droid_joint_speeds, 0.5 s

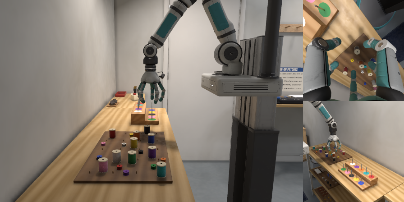R joints 3 16 131 -1 34 -85, 449 -24 186, -1 -1 -100, 14 99 -1, 95, tips 0 -61 147, 51 -17 147, 31 43 147, -31 43 147, -51 -17 147. Torso joints 808. Base. Camera 455 1190 396, -1 -98 -18, -100 1 1

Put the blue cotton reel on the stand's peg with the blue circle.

[-0.51, 0.31, -0.05, 0.01, -0.25, 0.63, 0.64, 0.000, 0.031, 0.000, -0.032, 0.012, 0.000, -0.020, -0.027, 0.000, 0.020, -0.027, 0.000, 0.032, 0.012, 0.000, 0.000, 0.000, 0.000, 0.000]
